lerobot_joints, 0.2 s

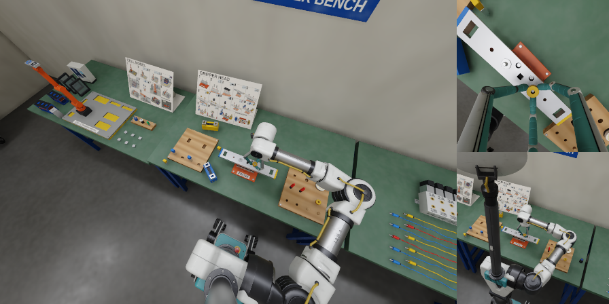R joints 100 20 -87 110 96 -93 164, 519 46 116, 0 0 -100, 27 -96 0, 22, tips 0 -18 199, 15 9 199, -15 9 199. Torso joints 286. Base. Camera 115 23 972, 43 19 -88, 41 -91 0
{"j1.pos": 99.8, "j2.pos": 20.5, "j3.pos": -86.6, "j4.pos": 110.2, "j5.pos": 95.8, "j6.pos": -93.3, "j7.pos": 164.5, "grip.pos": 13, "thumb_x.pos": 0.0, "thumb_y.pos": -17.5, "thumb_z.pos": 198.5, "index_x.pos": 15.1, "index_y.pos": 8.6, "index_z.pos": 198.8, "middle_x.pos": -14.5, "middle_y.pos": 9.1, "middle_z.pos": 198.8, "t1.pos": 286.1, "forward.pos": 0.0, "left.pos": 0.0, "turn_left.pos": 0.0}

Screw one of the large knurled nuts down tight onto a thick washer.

{"j1.pos": 99.8, "j2.pos": 20.6, "j3.pos": -86.6, "j4.pos": 110.2, "j5.pos": 95.9, "j6.pos": -93.3, "j7.pos": 165.7, "grip.pos": 0, "thumb_x.pos": 0.0, "thumb_y.pos": -12.7, "thumb_z.pos": 197.5, "index_x.pos": 8.5, "index_y.pos": 5.6, "index_z.pos": 197.2, "middle_x.pos": -9.2, "middle_y.pos": 5.4, "middle_z.pos": 197.3, "t1.pos": 286.1, "forward.pos": 0.0, "left.pos": 0.0, "turn_left.pos": 0.0}
